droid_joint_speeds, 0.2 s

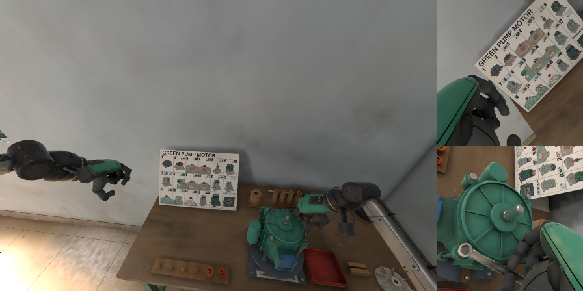R joints 10 33 -7 104 49 -86 -46, 432 -262 226, -1 -24 -97, 49 84 -21, 0, tips 18 34 106, 19 54 108, 6 45 63, -10 43 56, -22 42 51. L joints 33 105 -45 128 78 -38 25, 388 350 371, 0 0 -100, -98 21 0, 15, tips 17 -26 106, 18 -68 108, 6 -44 74, -10 -40 66, -21 -39 59. Torso joints 436. Base. Camera 90 10 755, 83 9 -55, 11 -99 0

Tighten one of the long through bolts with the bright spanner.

[0.08, -0.01, -0.02, -0.11, 0.06, -0.07, -0.01, 1.00, 0.000, 0.000, 0.000, 0.000, 0.000, 0.000, 0.000, 0.000, 0.000, 0.000, 0.000, 0.000, 0.000, 0.000, 0.000, 0.00, -0.01, 0.00, -0.01, 0.00, 0.00, 0.00, 0.85, 0.000, 0.000, 0.000, 0.000, 0.000, 0.000, 0.000, 0.000, 0.000, 0.000, 0.000, 0.000, 0.000, 0.000, 0.000, 0.000, 0.000, 0.000, 0.00]
